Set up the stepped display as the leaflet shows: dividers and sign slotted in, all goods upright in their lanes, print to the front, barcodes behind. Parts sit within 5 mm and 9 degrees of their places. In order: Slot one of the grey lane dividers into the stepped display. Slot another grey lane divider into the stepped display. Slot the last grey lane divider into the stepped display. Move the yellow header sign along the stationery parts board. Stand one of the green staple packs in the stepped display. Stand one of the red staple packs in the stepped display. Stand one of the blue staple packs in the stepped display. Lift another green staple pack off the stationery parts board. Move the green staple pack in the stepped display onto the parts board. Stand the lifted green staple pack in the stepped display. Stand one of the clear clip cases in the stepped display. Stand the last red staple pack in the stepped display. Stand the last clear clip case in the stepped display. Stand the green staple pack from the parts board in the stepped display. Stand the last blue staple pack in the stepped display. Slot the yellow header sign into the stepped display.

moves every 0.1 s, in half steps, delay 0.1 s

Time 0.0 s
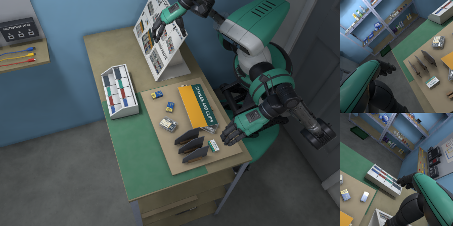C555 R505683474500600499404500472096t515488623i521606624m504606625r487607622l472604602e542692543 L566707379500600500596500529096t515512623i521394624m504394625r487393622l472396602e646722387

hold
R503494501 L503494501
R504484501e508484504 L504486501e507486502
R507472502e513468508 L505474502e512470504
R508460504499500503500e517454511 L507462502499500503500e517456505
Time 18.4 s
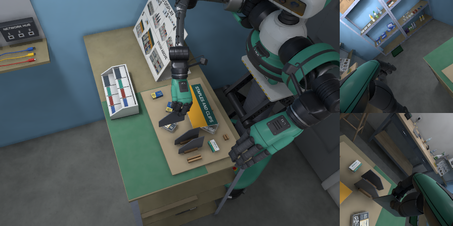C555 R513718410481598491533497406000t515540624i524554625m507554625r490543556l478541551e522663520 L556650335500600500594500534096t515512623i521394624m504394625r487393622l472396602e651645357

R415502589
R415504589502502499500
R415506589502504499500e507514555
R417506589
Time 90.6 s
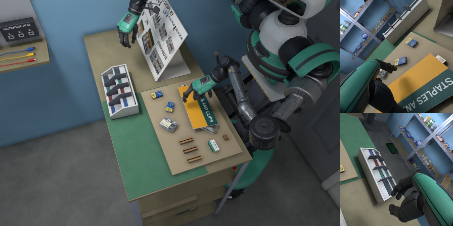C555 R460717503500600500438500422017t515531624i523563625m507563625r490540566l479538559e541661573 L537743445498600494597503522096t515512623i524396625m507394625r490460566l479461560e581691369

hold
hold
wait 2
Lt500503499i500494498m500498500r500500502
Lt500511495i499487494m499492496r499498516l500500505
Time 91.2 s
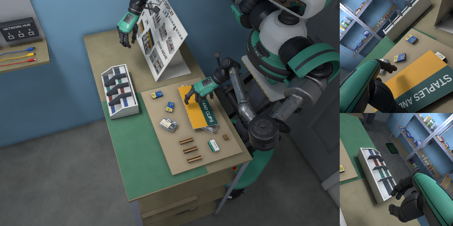C555 R460717503500600500438500422017t515531624i523563625m507563625r490540566l479538559e541661573 L538745445499600494597503524096t515512623i524396625m507394625r490460566l479461560e582693370

Lt500518490i498481489m498483490r497476541l499493530
Lt499519487i498480484m498483487r496434544l494459545
Lt500513489i499485487r497420522l489422523
Li499492491m499491493r501441499l490426494
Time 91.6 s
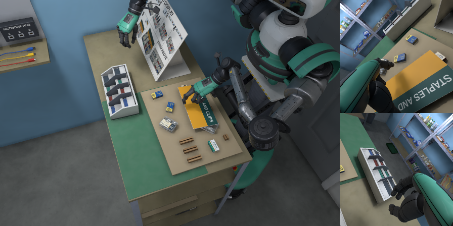C555 R460717503500600500438500422017t515531624i523563625m507563625r490540566l479538559e541661573 L538745445499600494597503524096t515530614i522378616m505378616r487435610l477452593e582693370

Lt501502496l496457479
Lr501487493l501486487
L500502500t500498502i500504503m500504503r500499501l504502502
L498514501500498500500t500492508i500510508m500510508r500502503l503505505
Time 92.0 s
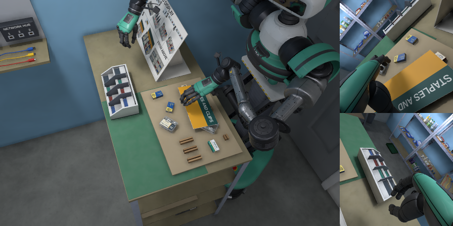C555 R460717503500600500438500422017t515531624i523563625m507563625r490540566l479538559e541661573 L538745445499600494597503524096t515536606i521370607m504370609r488374608l468377586e582693370

L494526502t500491508i500505504m500504503l501502502
L492532501500498500500t500496502i500502501m500501500r500505504l500501501e498510505
L494534500500498500500t500502499i500502502m500503502r500502502l500501501e499508504
L497532499t499500500i500504504m500505504r500504503e501510504
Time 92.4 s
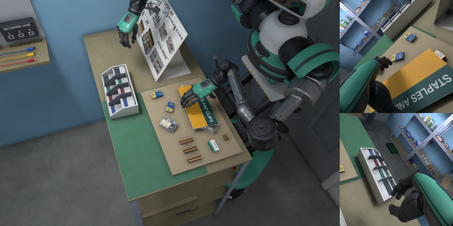C555 R460717503500600500438500422017t515531624i523563625m507563625r490540566l479538559e541661573 L537749445499600494597502525096t515528613i521377612m504376613r488377611l472384593e581695371

L502528499i500505504
L503524501t500497502l500499499
L500516500t500497502
L500510500i500502501m500502501
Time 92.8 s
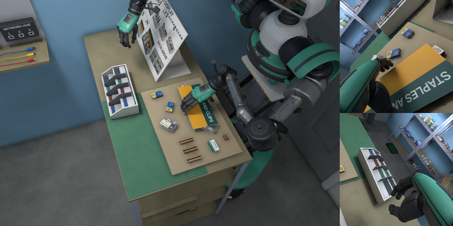C555 R460717503500600500438500422017t515531624i523563625m507563625r490540566l479538559e541661573 L537756445499600494597502526096t515528614i521382617m504381617r488381614l472385594e582698371

Lt500493503i500505502m500503501
Lt500499500i500499499m500500501
Lm500499500
Lt500501501i501500501m500502502r499503502l500503502
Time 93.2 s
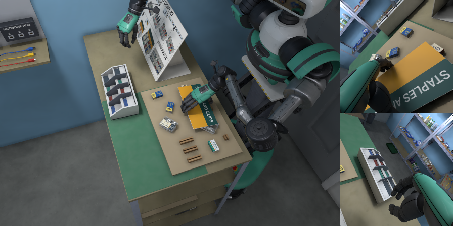C555 R460717503500600500438500422017t515531624i523563625m507563625r490540566l479538559e541661573 L537757445499600494596503526096t515523616i521385618m504383618r488381614l472385594e582698372

L500498500t500497503i500504503m500506504r499505503l500505504
Lt500496502i500505503r500505503l500505504
Lt500495502i500506503m500506503r500505503l499506504
Li500505503m500506503r500504503l499507505
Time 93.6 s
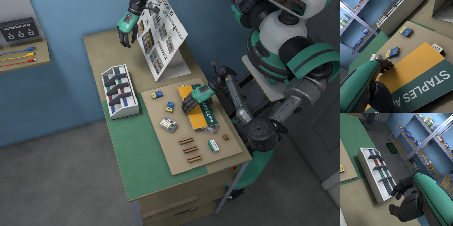C555 R460717503500600500438500422017t515531624i523563625m507563625r490540566l479538559e541661573 L537757445499600494596503526096t515521618i521386619m504387622r487385617l473391599e582698372

Lm500505503r500504503
Lt500503498i500498499m500505502r500505503l500504502
Lm500505501r500506502
Lm500506500r500506501l500499500
